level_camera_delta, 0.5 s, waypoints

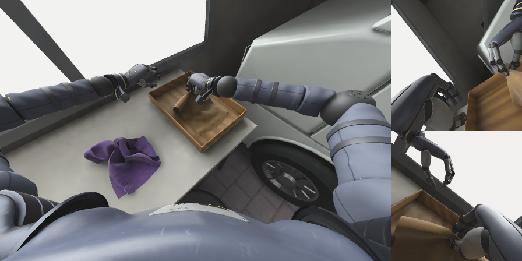R -21 430 486, -29 90 33, -59 -43 68, 2, tips 14 37 124, 22 55 126, 4 53 126, -13 50 122, -27 50 109. L -187 398 521, 45 77 46, -53 64 -55, 20, tips 15 -29 124, 21 -64 125, 4 -65 125, -13 -64 122, -28 -67 109. Base. Head 3 58. Camera 535, 0 85 53, 100 0 0

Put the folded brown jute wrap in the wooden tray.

R515510482500500500498t504520492i498488496m501494498r500498499l500500500 L500500500500500500501t500500501i500500500m500500500r500500500l500499500 B500500500 E499500
